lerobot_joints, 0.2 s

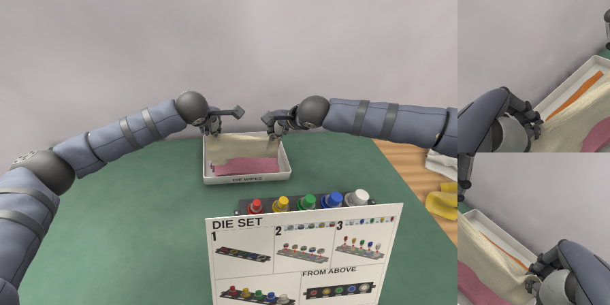R joints 90 43 -104 99 53 -49 64, 620 -147 189, 6 8 -100, 98 18 7, 0, tips 16 45 122, 21 58 126, 3 55 125, -13 49 121, -27 51 109. L joints 68 26 -72 95 38 -75 61, 620 43 202, 6 -7 -100, -99 10 -6, 0, tips 15 -48 121, 23 -56 126, 4 -55 125, -13 -49 121, -27 -50 109. Torso joints 801. Base. Head 0 48. Camera 129 -1 660, 67 0 -74, 0 -100 0
{"right_j1.pos": 90.2, "right_j2.pos": 42.7, "right_j3.pos": -103.6, "right_j4.pos": 98.9, "right_j5.pos": 53.0, "right_j6.pos": -49.4, "right_j7.pos": 64.0, "right_grip.pos": 0, "right_thumb_x.pos": 15.6, "right_thumb_y.pos": 45.3, "right_thumb_z.pos": 121.9, "right_index_x.pos": 21.2, "right_index_y.pos": 57.7, "right_index_z.pos": 126.1, "right_middle_x.pos": 3.1, "right_middle_y.pos": 54.7, "right_middle_z.pos": 125.4, "right_ring_x.pos": -12.6, "right_ring_y.pos": 49.1, "right_ring_z.pos": 121.1, "right_little_x.pos": -27.4, "right_little_y.pos": 51.3, "right_little_z.pos": 109.0, "left_j1.pos": 68.3, "left_j2.pos": 25.5, "left_j3.pos": -71.8, "left_j4.pos": 94.6, "left_j5.pos": 37.8, "left_j6.pos": -75.4, "left_j7.pos": 61.0, "left_grip.pos": 0, "left_thumb_x.pos": 15.0, "left_thumb_y.pos": -48.3, "left_thumb_z.pos": 120.9, "left_index_x.pos": 23.4, "left_index_y.pos": -56.4, "left_index_z.pos": 126.3, "left_middle_x.pos": 4.1, "left_middle_y.pos": -55.4, "left_middle_z.pos": 125.3, "left_ring_x.pos": -13.0, "left_ring_y.pos": -48.9, "left_ring_z.pos": 121.4, "left_little_x.pos": -27.2, "left_little_y.pos": -50.3, "left_little_z.pos": 109.4, "t1.pos": 800.6, "forward.pos": 0.0, "left.pos": 0.0, "turn_left.pos": 0.0, "pan.pos": 0.0, "tilt.pos": 48.1}

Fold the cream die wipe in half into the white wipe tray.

{"right_j1.pos": 90.0, "right_j2.pos": 44.6, "right_j3.pos": -103.9, "right_j4.pos": 99.1, "right_j5.pos": 54.0, "right_j6.pos": -47.4, "right_j7.pos": 61.0, "right_grip.pos": 0, "right_thumb_x.pos": 19.7, "right_thumb_y.pos": 75.3, "right_thumb_z.pos": 104.0, "right_index_x.pos": 19.6, "right_index_y.pos": 34.1, "right_index_z.pos": 115.4, "right_middle_x.pos": 4.4, "right_middle_y.pos": 44.1, "right_middle_z.pos": 120.1, "right_ring_x.pos": -12.6, "right_ring_y.pos": 49.2, "right_ring_z.pos": 121.1, "right_little_x.pos": -27.3, "right_little_y.pos": 51.3, "right_little_z.pos": 109.0, "left_j1.pos": 67.8, "left_j2.pos": 24.1, "left_j3.pos": -72.1, "left_j4.pos": 95.5, "left_j5.pos": 35.8, "left_j6.pos": -77.9, "left_j7.pos": 64.3, "left_grip.pos": 0, "left_thumb_x.pos": 20.3, "left_thumb_y.pos": -75.0, "left_thumb_z.pos": 104.4, "left_index_x.pos": 18.9, "left_index_y.pos": -33.6, "left_index_z.pos": 115.6, "left_middle_x.pos": 4.6, "left_middle_y.pos": -44.4, "left_middle_z.pos": 119.7, "left_ring_x.pos": -13.0, "left_ring_y.pos": -48.8, "left_ring_z.pos": 121.4, "left_little_x.pos": -27.6, "left_little_y.pos": -50.7, "left_little_z.pos": 109.4, "t1.pos": 800.7, "forward.pos": 0.1, "left.pos": 0.0, "turn_left.pos": 0.0, "pan.pos": 0.0, "tilt.pos": 48.1}
